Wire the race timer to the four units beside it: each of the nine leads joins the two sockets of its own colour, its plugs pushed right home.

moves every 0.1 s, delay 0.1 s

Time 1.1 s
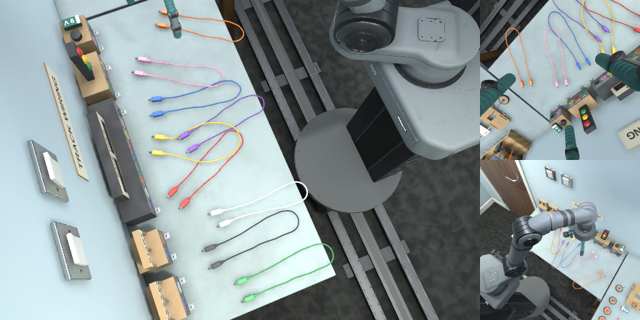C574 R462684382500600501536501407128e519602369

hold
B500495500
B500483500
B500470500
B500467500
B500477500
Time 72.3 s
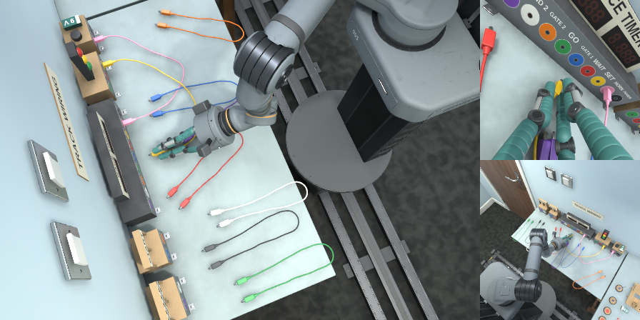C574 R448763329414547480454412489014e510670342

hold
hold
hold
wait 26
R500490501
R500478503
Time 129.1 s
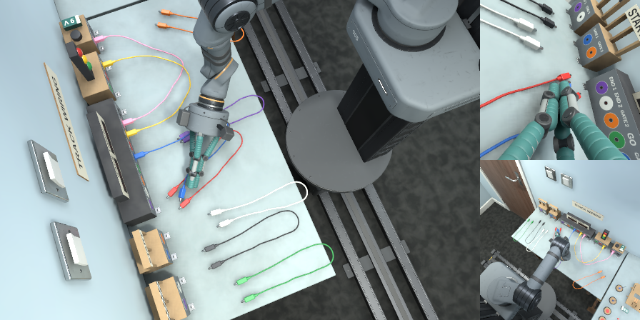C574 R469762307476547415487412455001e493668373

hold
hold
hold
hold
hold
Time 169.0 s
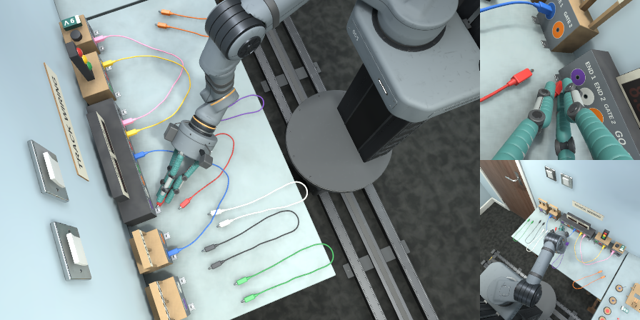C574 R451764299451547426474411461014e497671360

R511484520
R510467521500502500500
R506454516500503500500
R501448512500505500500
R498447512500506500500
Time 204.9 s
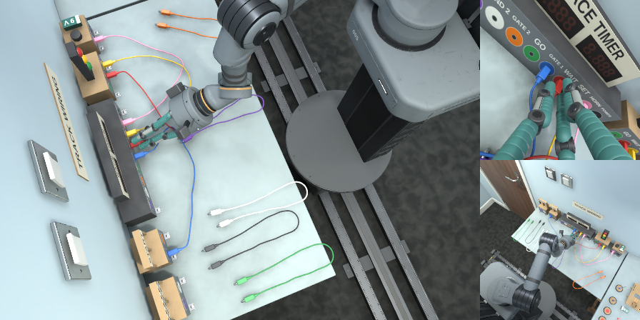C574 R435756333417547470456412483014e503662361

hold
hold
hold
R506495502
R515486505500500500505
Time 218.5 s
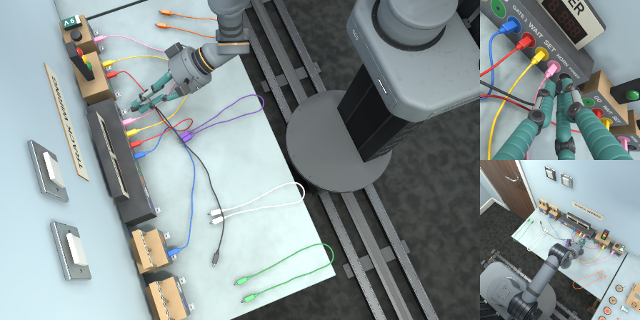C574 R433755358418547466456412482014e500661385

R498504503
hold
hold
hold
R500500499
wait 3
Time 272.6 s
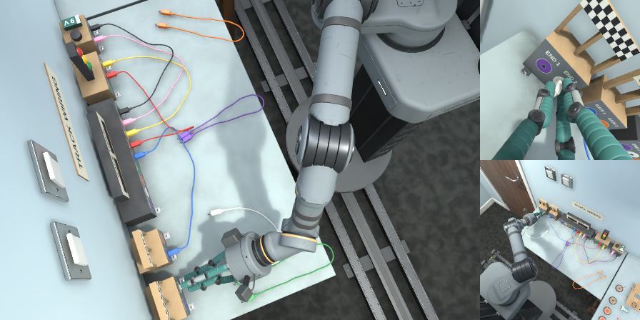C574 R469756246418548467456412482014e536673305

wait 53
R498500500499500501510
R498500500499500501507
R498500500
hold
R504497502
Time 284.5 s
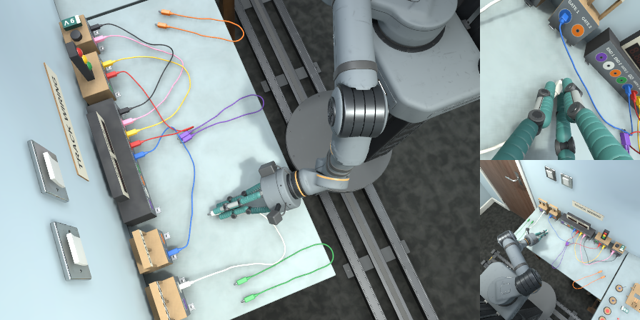C574 R487763289414547478455412489014e551671319

R497472503
R492460506500498500500
R485456510500497500500
R474462516500496500500
R463474520500496501500
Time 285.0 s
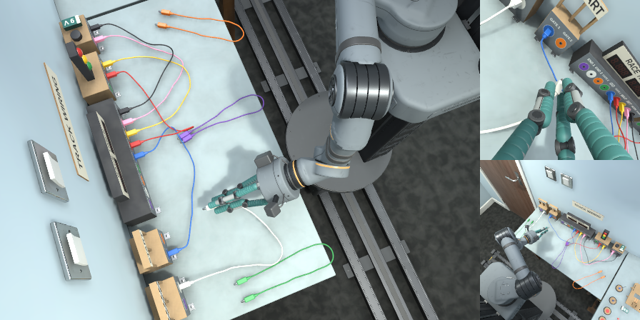C574 R483746292416547475454412487014e545652327

R456490523500495501500
R455504524500495501500
R458519520500495500500
R463529515500496500500
R473532509500497500500
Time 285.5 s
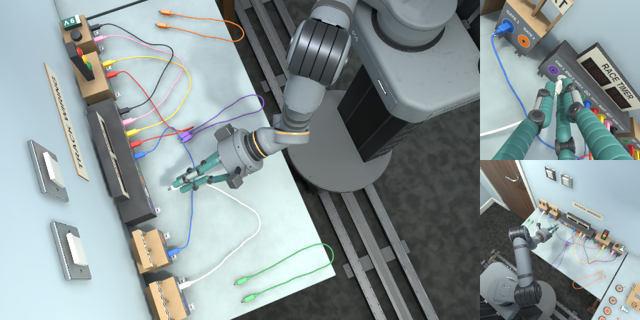C574 R460747304418547469456412483014e525656339

R483528503
R492517500
hold
hold
hold
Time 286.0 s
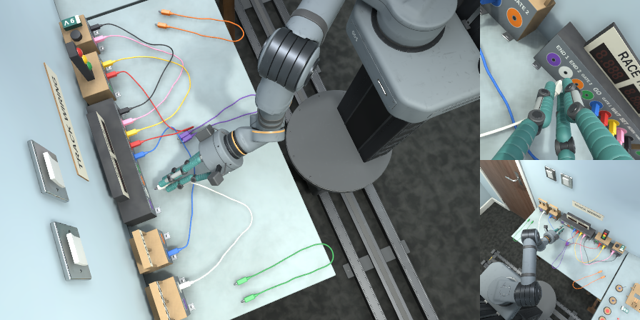C574 R454756305418547467457412482014e520663340

R500500500
hold
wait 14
R494500497
R488500494
R488501494
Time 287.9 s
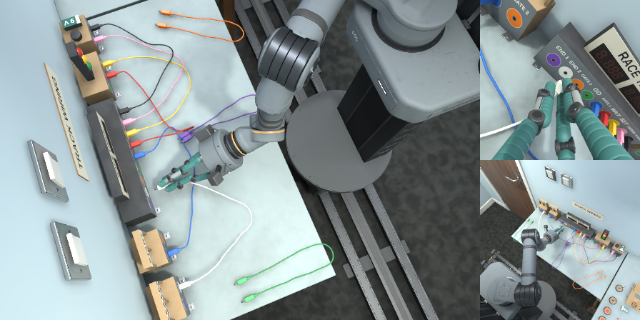C574 R452756305418547467457412482014e519664340

R491501496
R492500498
R492499497
R488498496
R484497494
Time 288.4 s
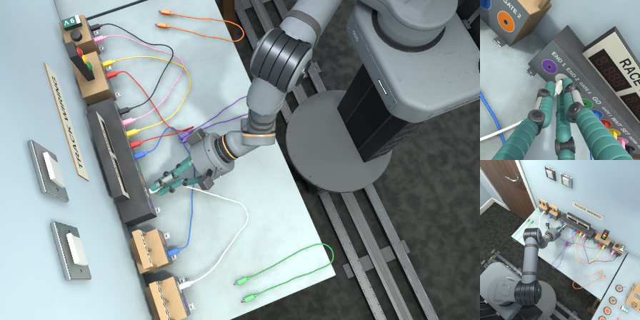C574 R448756303419548467456412482014e516664340

R483496494
R484496494
hold
R487497495
R492498497
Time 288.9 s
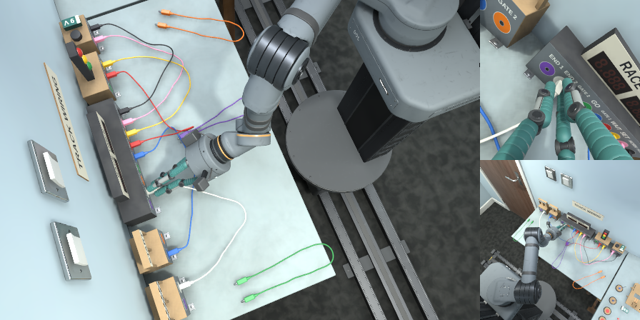C574 R447756303419550468454413481014e515663340

R498499499
R499500499
hold
hold
hold
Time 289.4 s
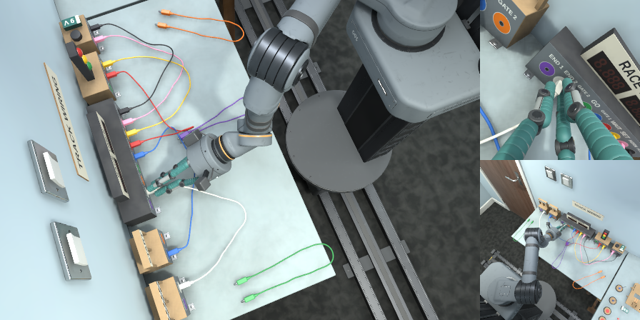C574 R447756303418547467456412482014e516664340

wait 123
R500500500500500500500
hold
hold
hold
R500500500500500500510
R500500500500500500507
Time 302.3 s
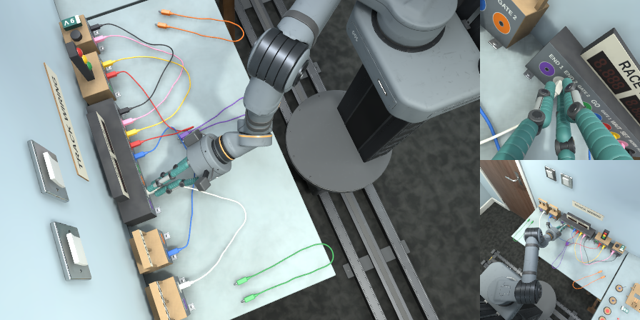C574 R447756303418547467456412482014e516664340

hold
hold
R502499501
R511491505
R522482510500500500505
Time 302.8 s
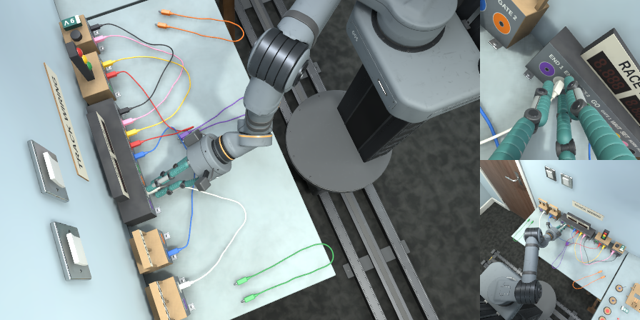C574 R448756303418547467456412482021e517662340

R533475516500503498500
R538476524501507496500
R538485532502510494500
R536495539503512493500
R534501543503513492500
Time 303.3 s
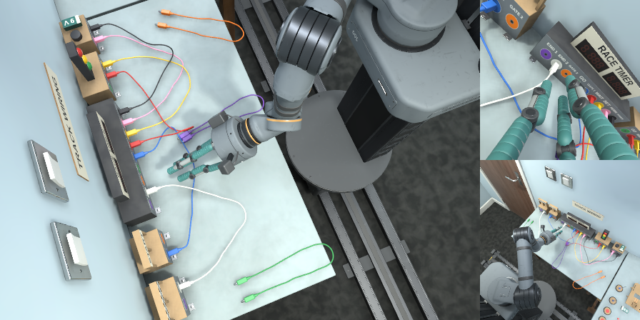C574 R466746315419553476449415486026e531646341

R533504544502513492500
R532509545502513492500
R530515543501512493500
R524521538501509494500
R517522530501506496500
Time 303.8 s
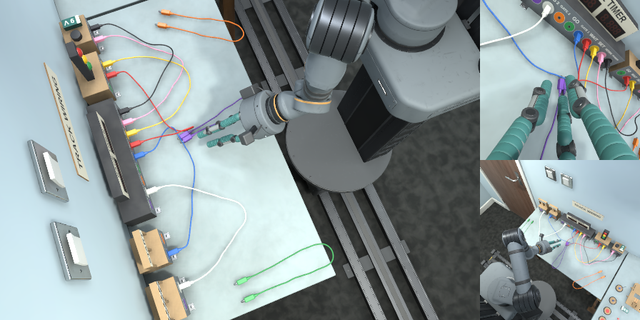C574 R482750338424564494436424496026e539644342

R509514517501504497500
R503505506
hold
R500500500500500500500
hold
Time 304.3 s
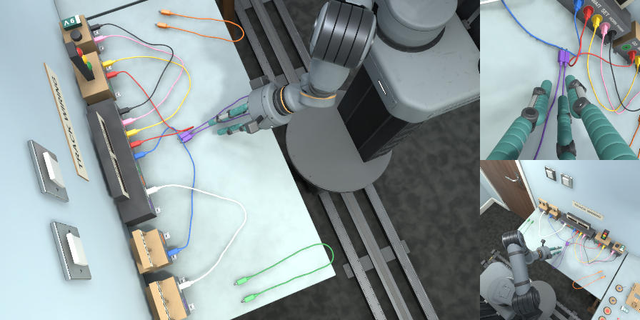C574 R486755344426567498433426498026e540646341

hold
R492505499
R485509498
R484512498
R489513498
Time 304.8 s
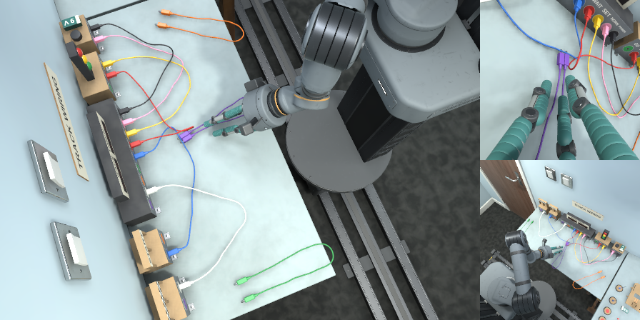C574 R481758343426567498433426498026e535649342

R495512499
R499509499
R505505498
R512502498
R519501496
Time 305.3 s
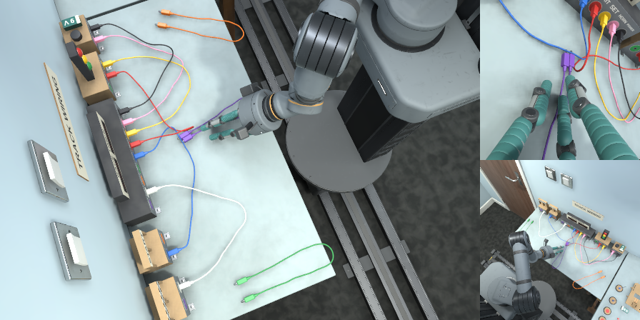C574 R482762343426567498433426498025e536654340

R522501494
R523500492e523502481
R523500491e523500476
R519501491e520500479
R515499493e517499487
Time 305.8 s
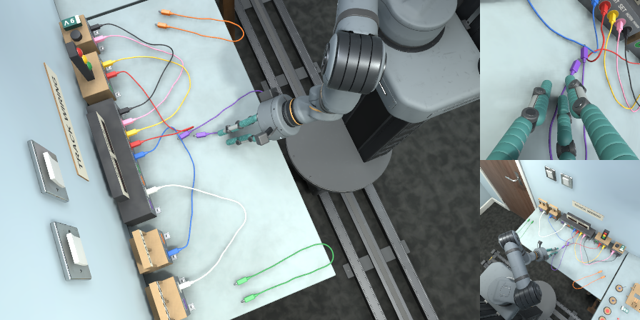C574 R493762339426567498433426498026e548654331

R508492497e509492496
R501484502
R495481509
R491485515
R493492512
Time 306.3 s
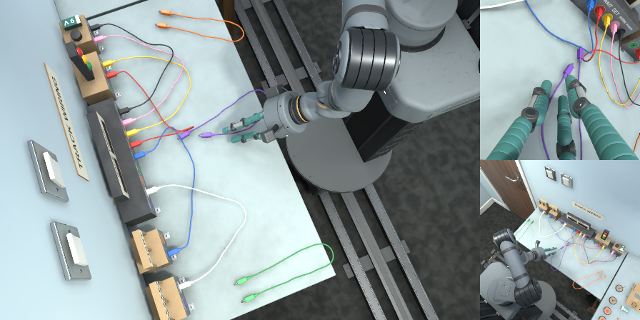C574 R494755341426567498433426498026e547647333

hold
hold
hold
R491502498500499504500
R481505497500499508500
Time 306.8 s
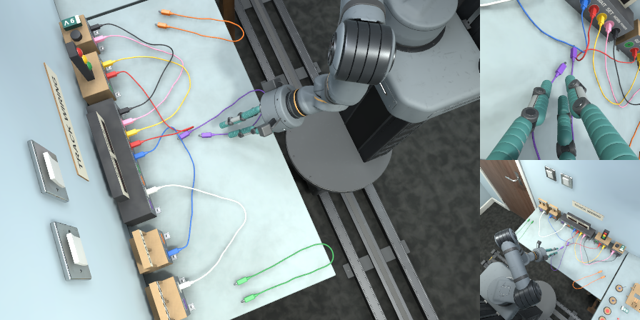C574 R492755342424565497435424498026e546648334

R475508497500499511500
R475509496499498513500
R481512498499498512500
R488514499499499509500
R494512499500499506500
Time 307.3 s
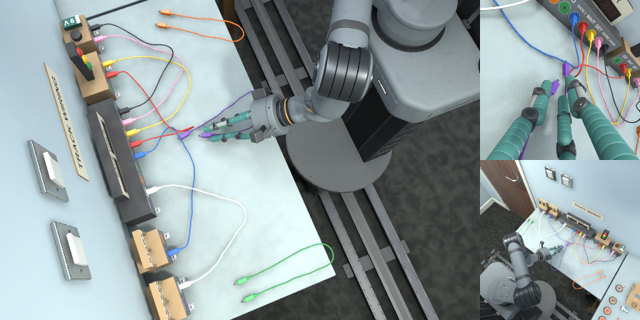C574 R481761341413549495451413497026e543666333

R497508499500499503474
R499505499
R500503500
hold
hold
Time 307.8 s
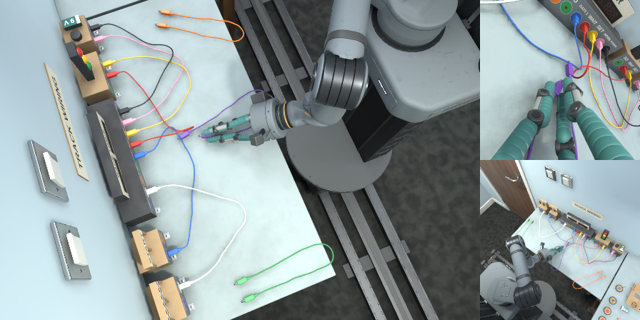C574 R480763340412547495453412497015e543670333

hold
hold
hold
hold
hold
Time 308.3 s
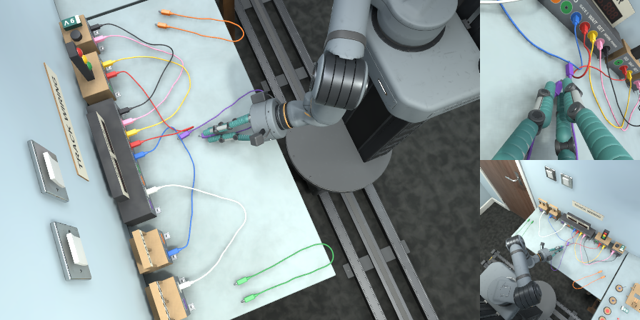C574 R480763340412547495453412497014e543670333

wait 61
R502487501
R505472501
R509461496500499500500
R511456488500497501500
R511457477500496501500e516458490
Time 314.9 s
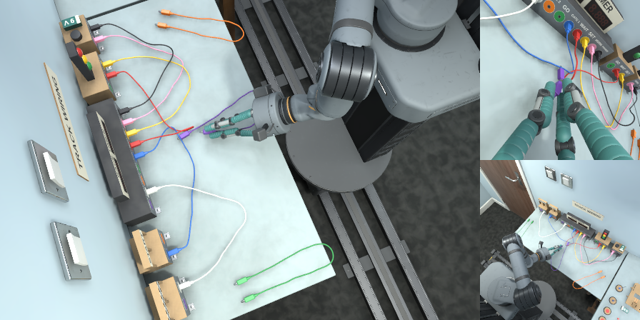C574 R483751339412548493452412496014e547655334

R511462468500496501500
R511469459500496501500
R512474456500496501500
R513476454500495500500
R513476453500494500500
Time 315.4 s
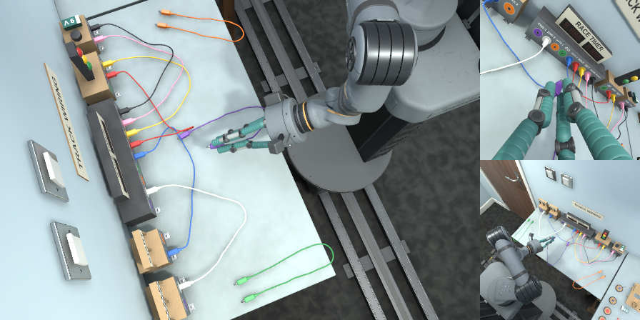C574 R489733320413547486453412493014e554637329

R512477454500494500500
R513477454500494501500
R513478454500495501500
R514479453499494500500
R514479453499494500500
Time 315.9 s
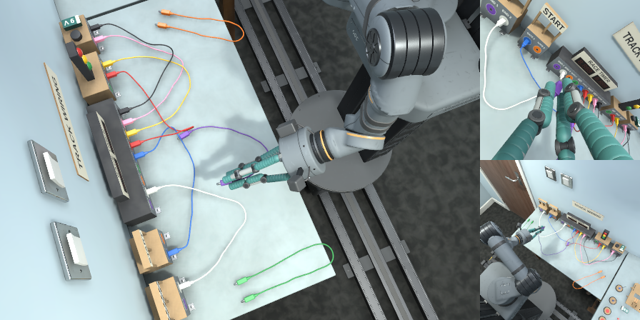C574 R496720295415547478455412487014e557628327

R513479454500494500500
R513479453500495500500
R514479453499495500500
R515479453499495501500
R514480454500495501500
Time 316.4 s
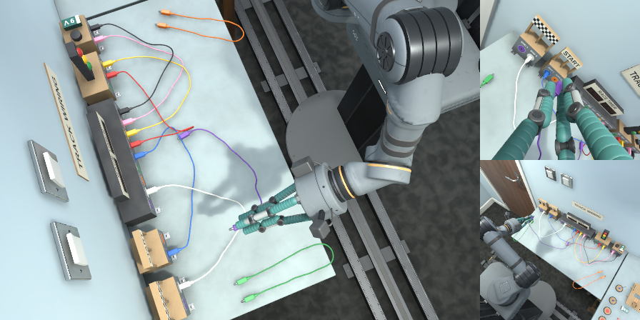C574 R503709270417547470455412484014e559623321

R512482458
R509487464499498500500
R498505475
R486525485
R477540489
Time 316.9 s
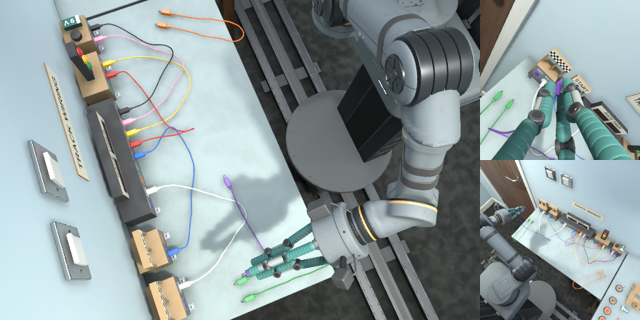C574 R506706251418547467457412482014e559627312

R475546488
R475548487
R475547487
R474548487
R474548488
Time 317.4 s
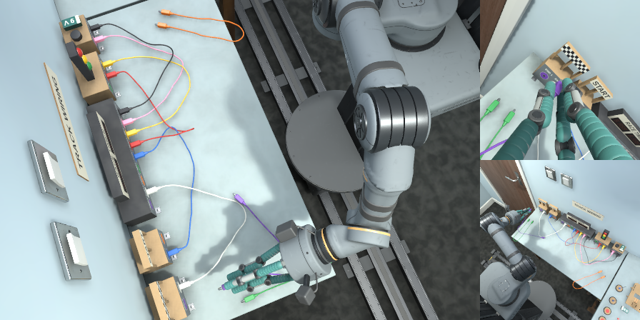C574 R493729244418546467457411482014e551648301

R476549489
R477547491
R481541493
R486532495
R492519498e493520503
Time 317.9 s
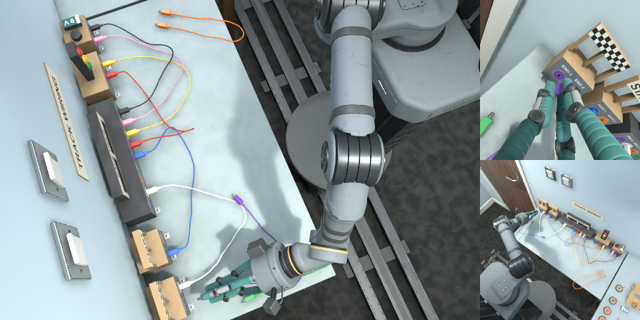C574 R481753239418547467457412482014e544670296

hold
hold
hold
hold
hold
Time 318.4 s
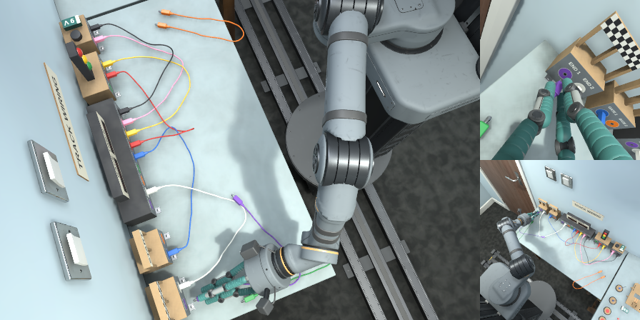C574 R480756239418547466457412482014e543672297

hold
hold
hold
hold
hold
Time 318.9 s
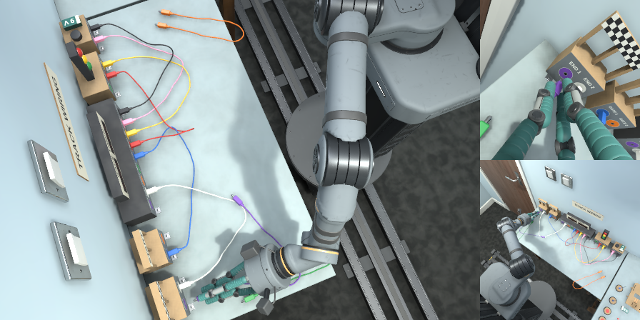C574 R480756239418547466457412482014e543672297

hold
hold
hold
hold
hold
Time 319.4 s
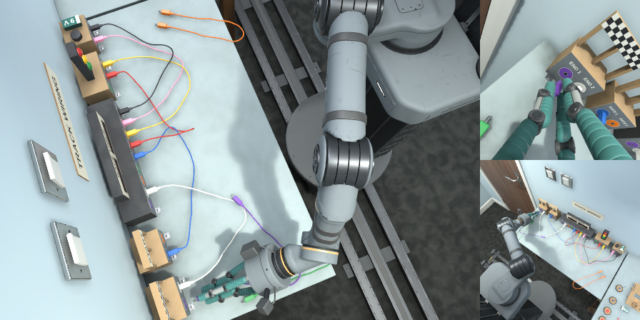C574 R480756239418547466457412482014e543672297

hold
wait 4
R494500497
R488500495
R487501495
R491501497
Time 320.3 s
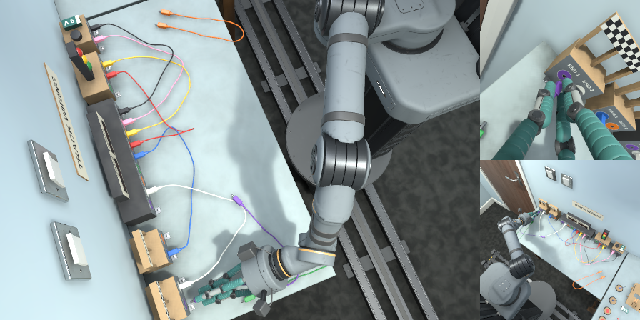C574 R476756238418547467457412482014e541673296

R493499497
R492499497
R487498497
R483497497
R483497498
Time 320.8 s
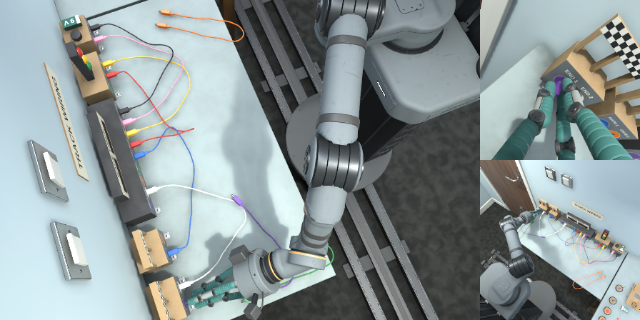C574 R473756236419548467456412481014e538673296

R482497498499500502500
hold
R483497498
R490498498
R497499499
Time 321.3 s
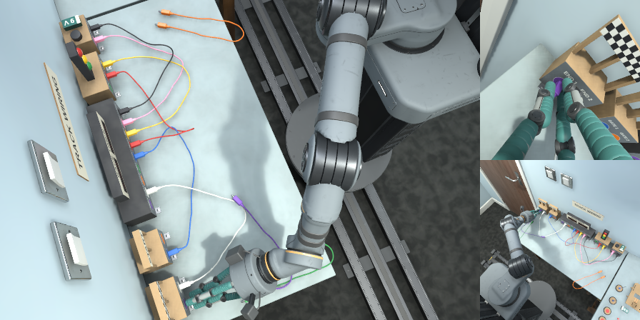C574 R473756236420549466455413481014e538673296

R498500499
hold
R497499500
hold
hold
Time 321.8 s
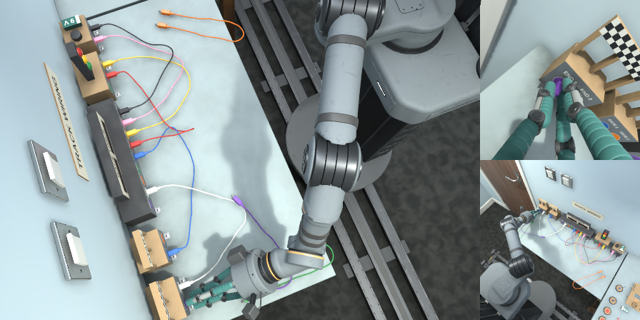C574 R473756236419548466456412482014e538673296

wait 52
R500500500500500500500
hold
hold
hold
R500500500500500500510
R500500500500500500507
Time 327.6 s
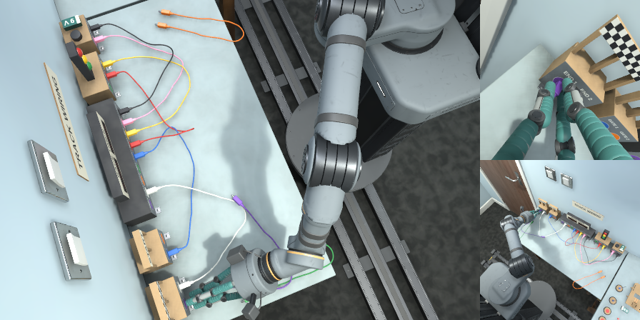C574 R473756236419548466456412482014e538673296

hold
hold
R504497502
R513489505500500501500
R521481510500503501505
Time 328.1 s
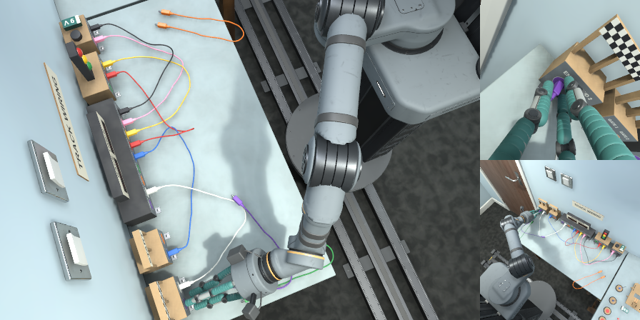C574 R474755237419548466456412482021e540671297

R524478517500510500500
R524481522500515500500
R522489524500518500500
R518495526501519500500
R516499526501520500500
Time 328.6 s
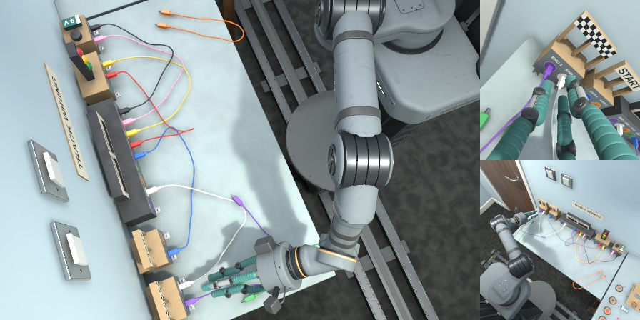C574 R486746247413547484454412492026e551663293

R515500526501520500500
R515501524500520500500
R515500523500520500500
R515501524501519500500
R515501523501519500500
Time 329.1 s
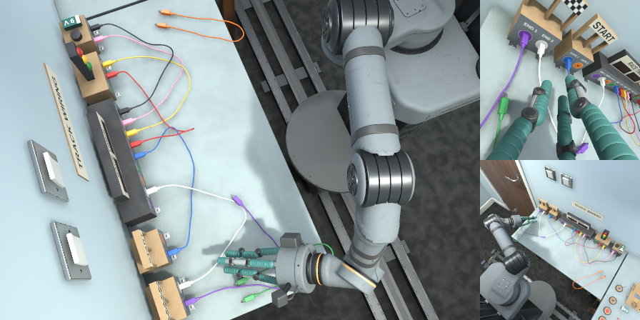C574 R494746260413547514453412508026e557664285

R514501524500519500500
R515500524500519500500
R515501524500519500500
R516504524501519500500
R516508525501519501500e502507484
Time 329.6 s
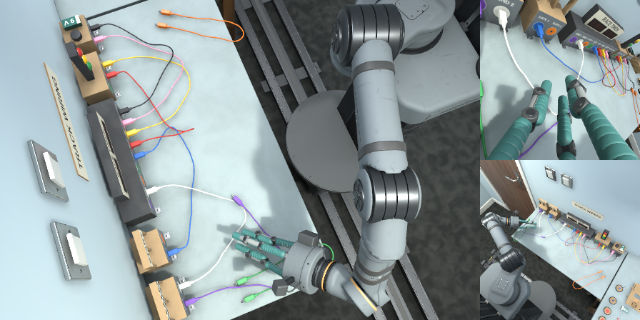C574 R502746273423548543459412523026e558667280

R516513526501517501500e504504481
R516519525500515500500e504507481
R514519520500512500500e504510486
R507511511
R501503503500502500500
